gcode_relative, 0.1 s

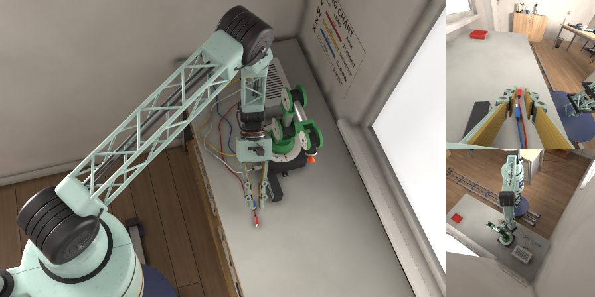R 148 -589 72, -76 13 -64, 17 98 0, 23. Base. Camera -437 -209 1718, 44 -17 -88, -28 -96 5

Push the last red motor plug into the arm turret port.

G91 G1 X-0.6 Y0.1 Z-0.9
